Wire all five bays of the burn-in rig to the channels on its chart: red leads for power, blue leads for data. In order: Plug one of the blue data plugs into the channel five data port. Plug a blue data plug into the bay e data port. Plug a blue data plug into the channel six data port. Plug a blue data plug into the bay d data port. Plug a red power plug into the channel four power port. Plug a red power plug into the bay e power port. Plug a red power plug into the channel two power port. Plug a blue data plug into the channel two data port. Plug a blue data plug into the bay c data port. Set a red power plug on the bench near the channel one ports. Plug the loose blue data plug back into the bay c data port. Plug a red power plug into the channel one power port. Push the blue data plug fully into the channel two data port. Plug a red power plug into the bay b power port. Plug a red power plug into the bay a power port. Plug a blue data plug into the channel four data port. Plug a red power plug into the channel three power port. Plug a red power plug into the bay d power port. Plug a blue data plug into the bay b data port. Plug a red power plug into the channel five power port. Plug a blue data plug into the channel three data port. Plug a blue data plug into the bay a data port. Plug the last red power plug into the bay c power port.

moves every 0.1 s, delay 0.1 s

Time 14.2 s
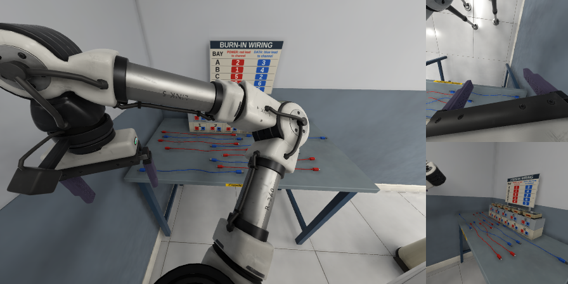C538 R458563295500600500404500470110e538538317 E483538

hold
B504498496
B513493486
B525485472
B536477458
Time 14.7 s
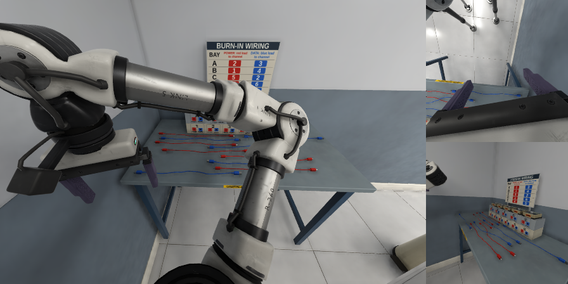C537 R458563295501600500404501470110e537538317 E483538

B545470447
B551467441
B553466439
B552467440
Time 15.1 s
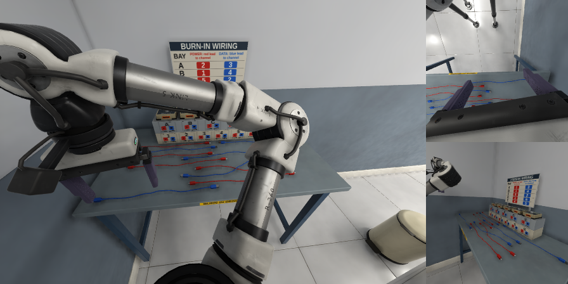C538 R458563295500600500404500470110e535537314 E483538

B547469445
B540474454
B529481466
B517489479
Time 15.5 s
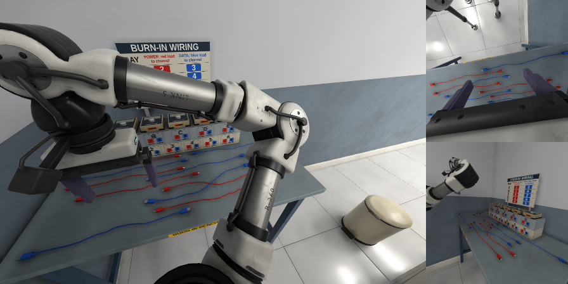C538 R458563295500600499404500470110e536538315 E483538

hold
hold
hold
hold
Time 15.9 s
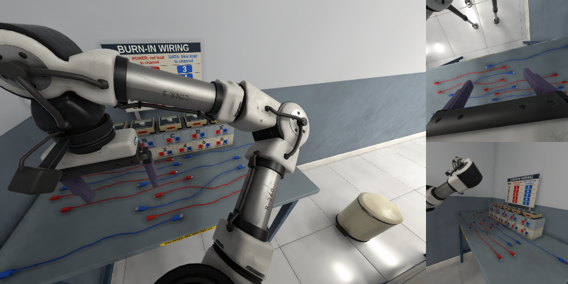C538 R458563295500600500404500470110e538538317 E483538

hold
hold
hold
E506503
E526515
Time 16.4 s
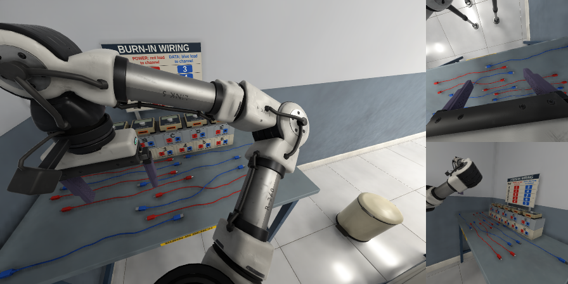C538 R458563295500600500404500470110e538537317 E483538

E555531
E578543
E582545
E562534
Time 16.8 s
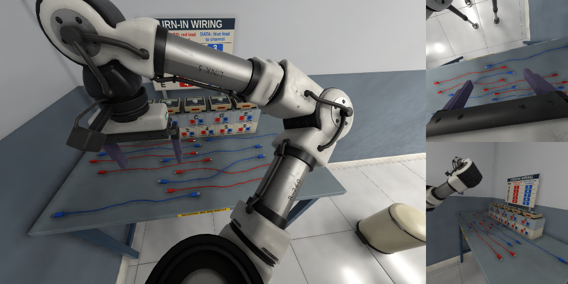C545 R473560305500600499400500492110e556535309 E495545

hold
hold
hold
hold
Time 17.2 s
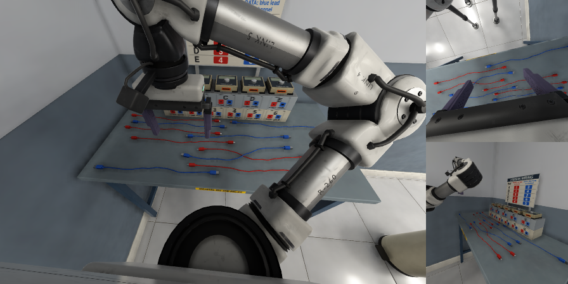C550 R486559310500600499400500509110e568534300 E505550

hold
hold
R503503504499503500460
R506507509497507500460
R511512516495511501460
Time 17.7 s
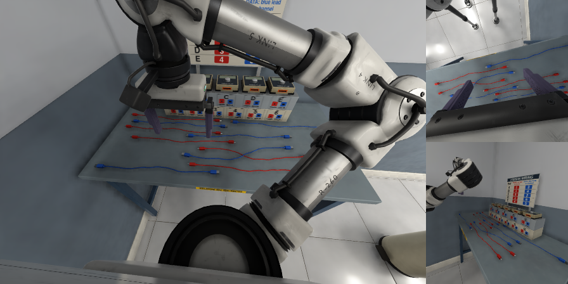C550 R487560311500600498401500512110e569534300 E505550

R514515521494514502460
R517518524493516502460
R518520526493517502460
R519521528493518503460e512514492
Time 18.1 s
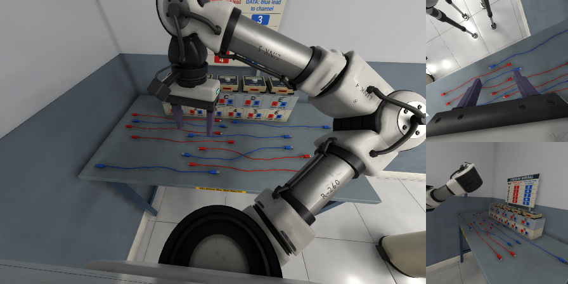C550 R493566320497599489405500532063e573539298 E505550

R519521528493518503472
R519521528494518503500
R519521528494518504500
R519521528494518505500
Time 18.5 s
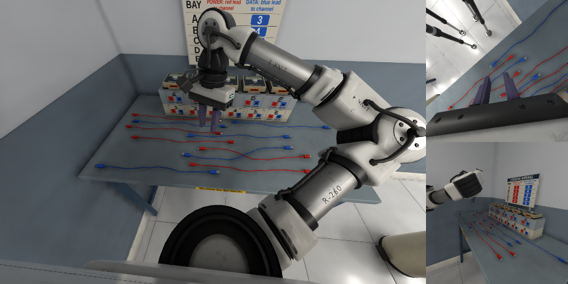C550 R500575332488597481417501555028e578546295 E505550

R519521527495518505500
R518520527495518505500
R519520528495518505500
R519521528496518506500
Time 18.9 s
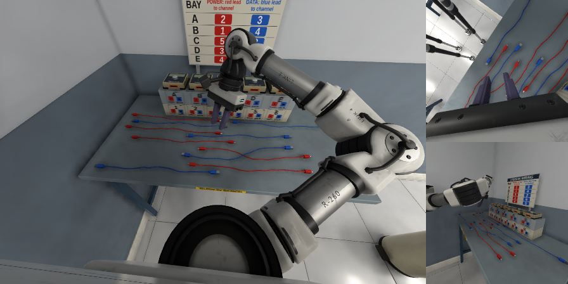C550 R508584343475594478434501575028e581554294 E505550

R519521528496518506500e507515493
R519521527496518507500
R519521527497518507500
R519521528498518507500
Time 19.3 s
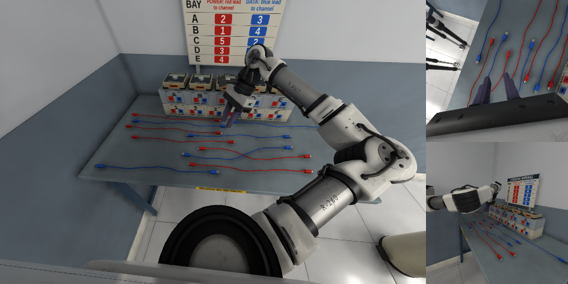C550 R516593355461590480456501590028e584560292 E505550

R518520528498518507500
R518521528498518507500
R519521528499518507500
R519522527499518508500
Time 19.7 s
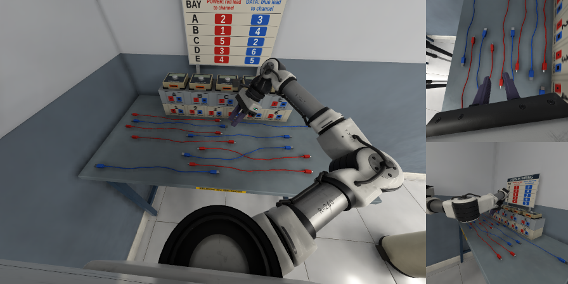C550 R524601366448584489481501598028e586569291 E505550

R518522526500518508500
R515522522500515506500
R511520517500512505500
R507515510501508503500
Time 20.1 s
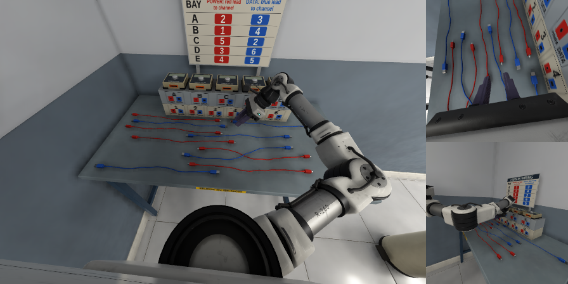C550 R531610376438578501504501600028e587577289 E505550

R504510505501505502500
R501505502
R500503501500501500500
hold
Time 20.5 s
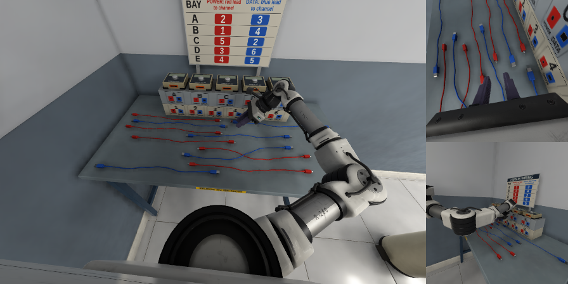C550 R532614379436577506510500599028e587581287 E505550

hold
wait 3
R500500499
hold
hold
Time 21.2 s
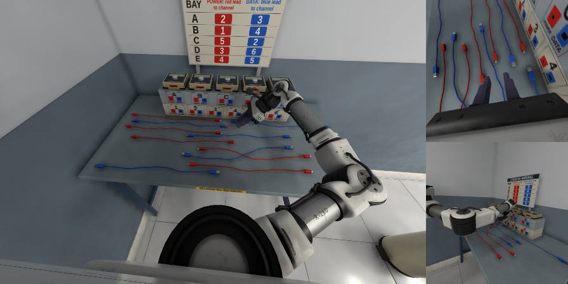C550 R532614378436577506510500599028e587581287 E505550

R499500500
hold
R500500501500500500504
R501503506502502500500
R501506513504504500500
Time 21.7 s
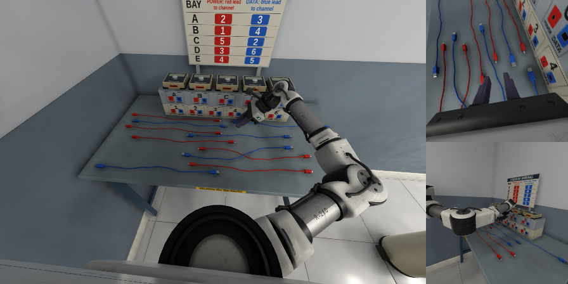C550 R532614379436577506510500599028e587581287 E505550

R502511521506507499500
R502514528508509498500
R503516533509511498500
R503516534509511498500
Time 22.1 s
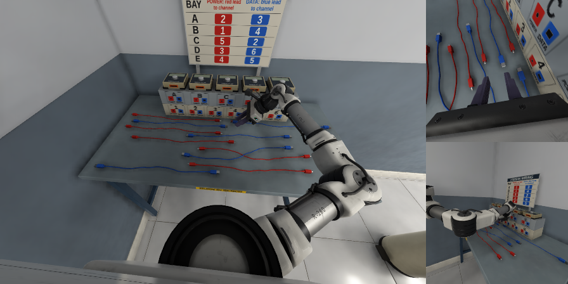C550 R533619387438577518519492598032e586584288 E505550

R503515530508510498500
R502512525507508498500
R502508517505506499500
R501504509503504499500
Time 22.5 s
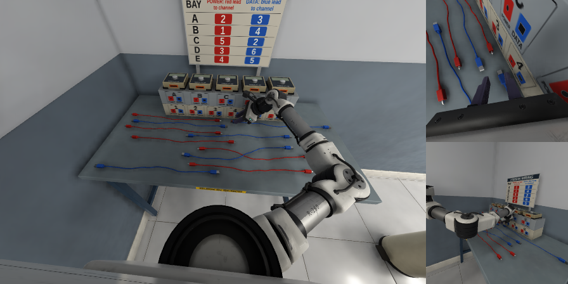C550 R534625399444575534532481593032e585587291 E505550

R500502504
hold
hold
hold
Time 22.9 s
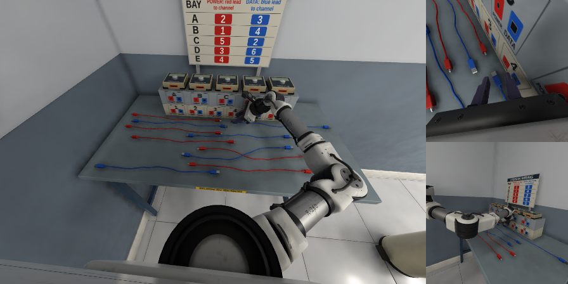C550 R534626402446575538535478591032e584588291 E505550

R500505500500499500500
R500511501
R500513501500499500500
R500511500
R500507500
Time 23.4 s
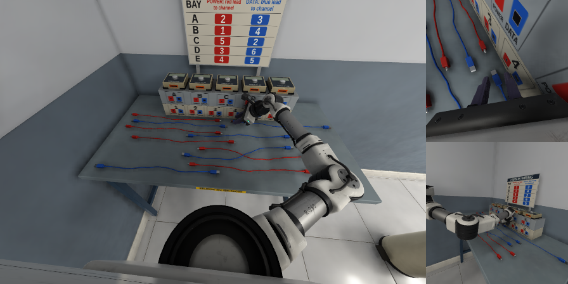C550 R534629402446575538534479592032e584590291 E505550

R500505500
hold
R500502500500500500468
hold
hold
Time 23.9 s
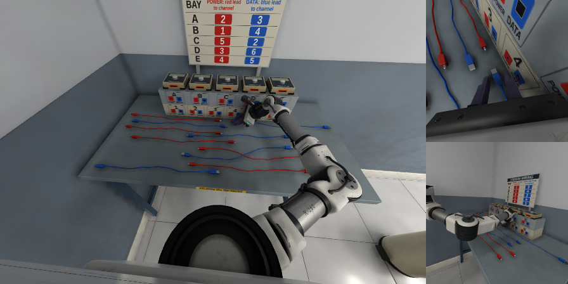C550 R534631402445575538534478592032e584591292 E505550

hold
hold
hold
hold
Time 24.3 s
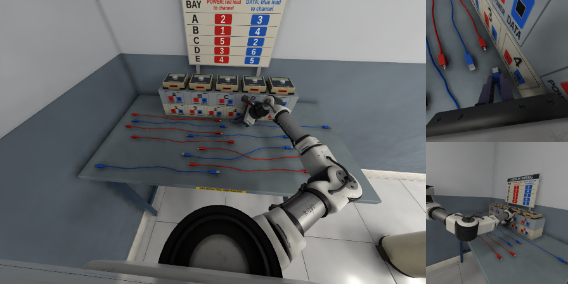C550 R534631402445575538534478592014e584591291 E505550

hold
R499491499
R499479497500501500500
R500465496500502500500
R501457495499503500500
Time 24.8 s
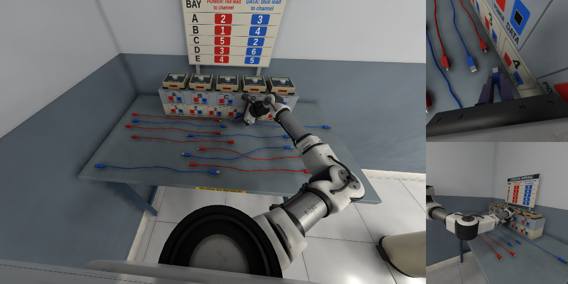C550 R534627401446575538534478591014e584589291 E505550

R502453494499506501500e507469492
R504455494498510501500e507469489
R509470495498514501500e507477487
R514488496498517502500e507485484
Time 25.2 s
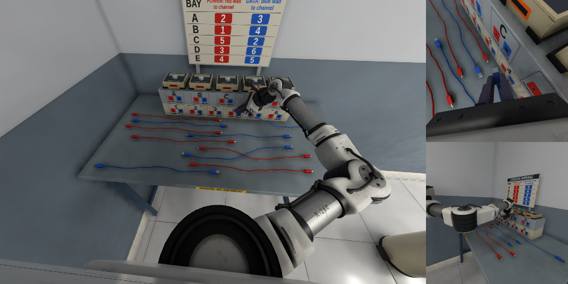C550 R535609399449575542543480588014e587577288 E505550

R517503497497518502500
R518506498497519502500
R517509498498519502500
R517509498498519502500
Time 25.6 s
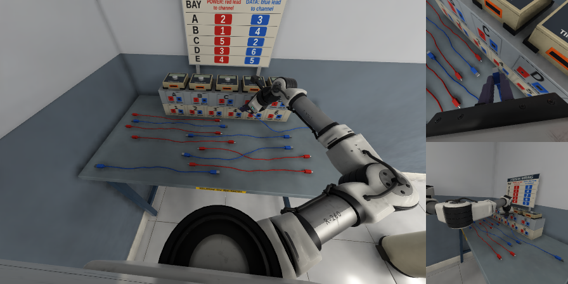C550 R541607398459576551564485575014e590572282 E505550

R518509497498519502500
R518509497498518502500
R518509497498518502500
R517509498498519503500
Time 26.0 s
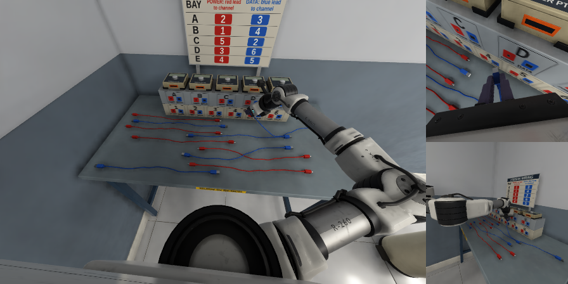C550 R549611397472576558583489555014e591568276 E505550

R517508498498519503500
R517509497499519503500
R518508498499519502500
R518509498499519503500
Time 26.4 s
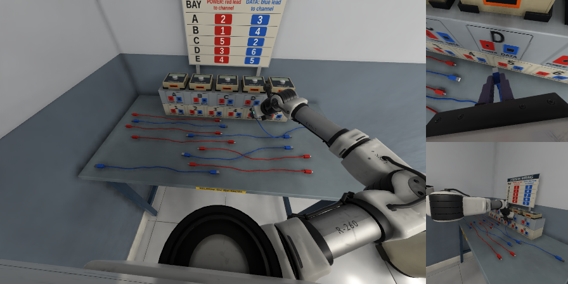C550 R556615396485577562595494531014e592564273 E505550

R517509498499519503500
R517511499500518503500
R515512502500516502500
R511514504500513502500
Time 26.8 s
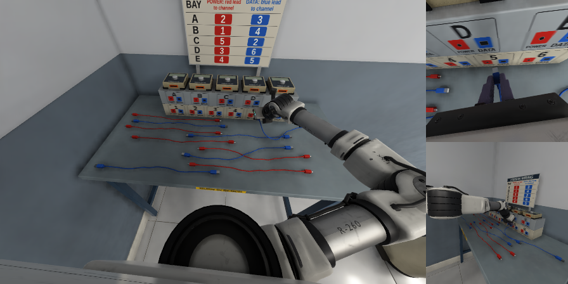C550 R563619395499577564600498505014e592562273 E505550

R506512505500508501500
R503509504500504501500
R501506503
hold
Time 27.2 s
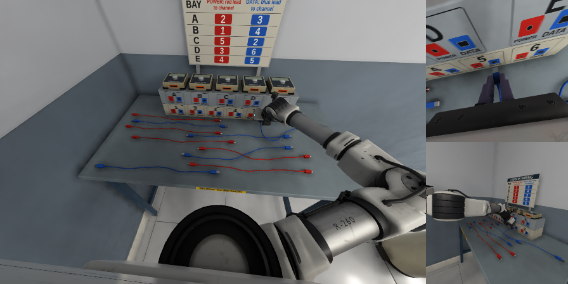C550 R566624397505577563600500491014e591565275 E505550

hold
R500500500
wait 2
R500500505
R500500509
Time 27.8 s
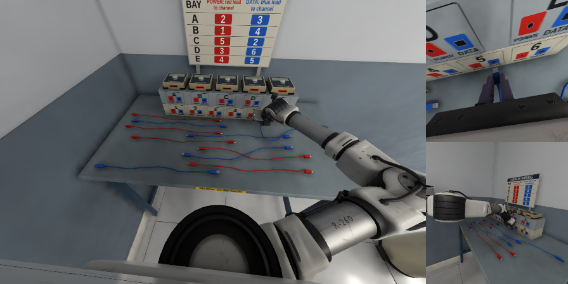C550 R566625397505577563600500491014e591565275 E505550

R500500511
R500500510
R501500510
R501500510
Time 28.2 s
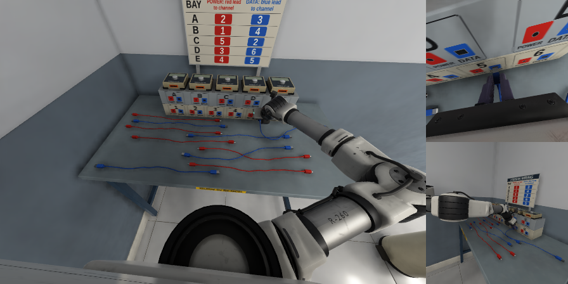C550 R566625401505577563600500491014e590566279 E505550

R500500510
R500500510
hold
R500500505
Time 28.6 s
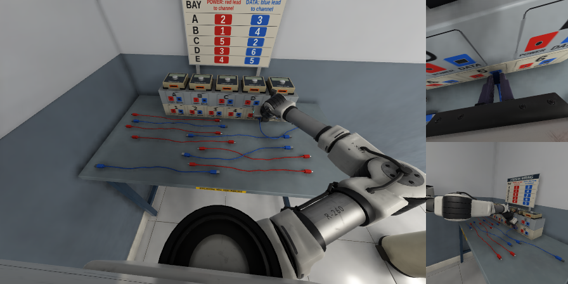C550 R567625404506578562600500491014e589566282 E505550

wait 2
R500500502
R500500499
R499500498
hold
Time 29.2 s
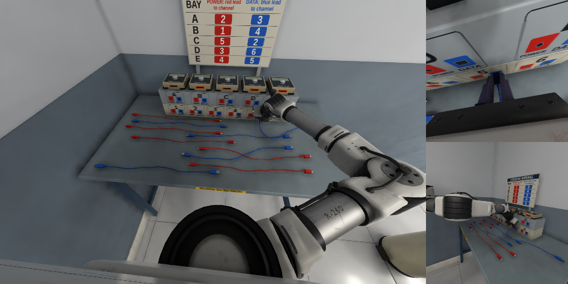C550 R567625404506578563600500491014e589566282 E505550

hold
R499500499500499501515
R499500499500499501514
hold
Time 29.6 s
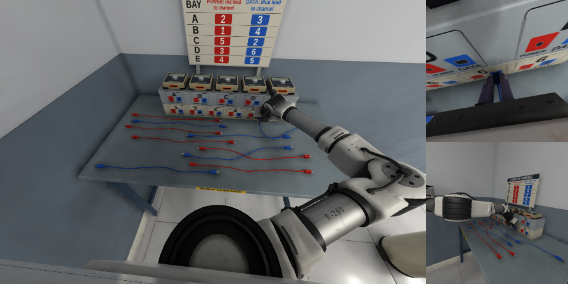C550 R567625404505577563600500491014e589567281 E505550

hold
R501499499500501500500
R504492495500503499500
R509485491500505499500
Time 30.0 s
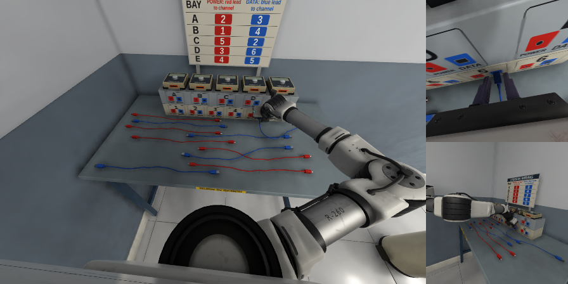C550 R566625404505577563600501491028e590567281 E505550

R519480486500510500500
R529481484500514501500
R536484484500517501503e502485485
R541487485500519501500
